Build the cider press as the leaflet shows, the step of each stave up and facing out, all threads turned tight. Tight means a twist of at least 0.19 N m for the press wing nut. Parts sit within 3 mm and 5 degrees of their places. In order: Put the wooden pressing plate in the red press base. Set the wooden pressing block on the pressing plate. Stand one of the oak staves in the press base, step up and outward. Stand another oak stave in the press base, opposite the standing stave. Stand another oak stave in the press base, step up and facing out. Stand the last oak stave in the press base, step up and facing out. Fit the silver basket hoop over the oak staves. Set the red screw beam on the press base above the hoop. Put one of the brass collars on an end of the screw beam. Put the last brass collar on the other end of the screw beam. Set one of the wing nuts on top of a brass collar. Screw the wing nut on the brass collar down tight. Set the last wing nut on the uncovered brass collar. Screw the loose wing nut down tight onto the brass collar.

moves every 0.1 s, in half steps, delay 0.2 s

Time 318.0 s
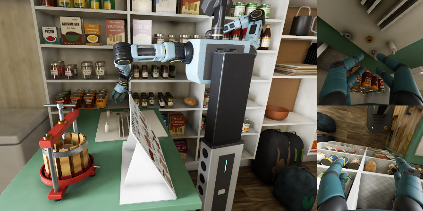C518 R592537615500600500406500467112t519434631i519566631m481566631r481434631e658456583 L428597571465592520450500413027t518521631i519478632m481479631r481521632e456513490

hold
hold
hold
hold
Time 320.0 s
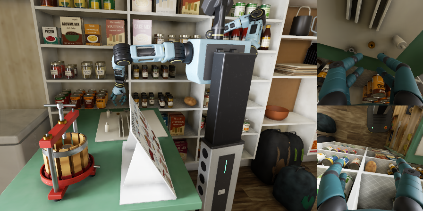C518 R591536614500600500406500467112t519434631i519566631m481566631r481434631e657456583 L428602572487596524413500451031t518523631i519476632m481477631r481523632e455514493

L506524505484574498500
L507524507483574500500
L507524507482574502500
L507524507483574504500
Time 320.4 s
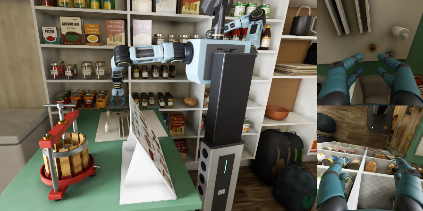C518 R591536614500600500406500467112t519434631i519566631m481566631r481434631e657456583 L429607573499598518400500493031t518523631i519476632m481477631r481523632e454517499

L506524505483574507500
L506522505484572508500e502512545
L508518504487564509500
L506514505490552507500
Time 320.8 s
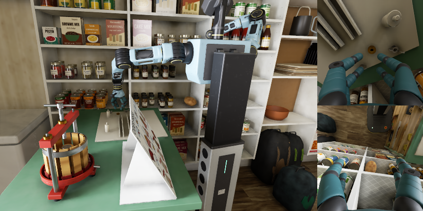C518 R591536614500600500406500467112t519434631i519566631m481566631r481434631e657456583 L430611574503600507406500535031t518523631i519476632m481477631r481523632e454520506

L506508501493532505500
L503504501497516502500
hold
hold
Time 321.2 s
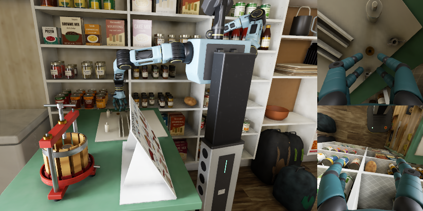C518 R591536614500600500406500467112t519434631i519566631m481566631r481434631e657456583 L431614575500600500422500563031t518523631i519476632m481477631r481523632e454521512

hold
L503510498
L502524496
L504534495501500502500
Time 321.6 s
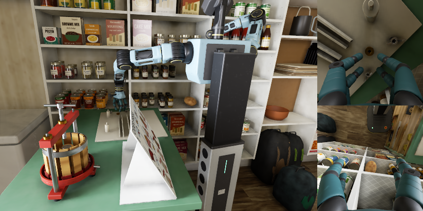C518 R591536614500600500406500467112t519434631i519566631m481566631r481434631e657456583 L431614575500600500424500565031t518523631i519476632m481477631r481523632e454521512

L504534495
L503524498
hold
hold
